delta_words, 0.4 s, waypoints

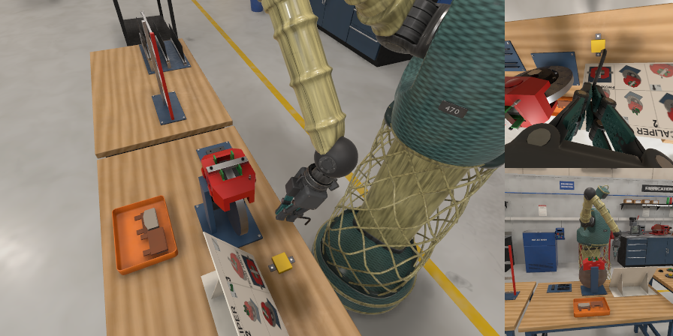R 95 616 420, -35 94 3, 5 5 -100, 4. Base. Camera 944, 1 72 69, 100 -1 0

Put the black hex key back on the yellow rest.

R right 33 down 60 near 25 tipaway 12 ccw 41 tipleft 11 close 4 B500500500
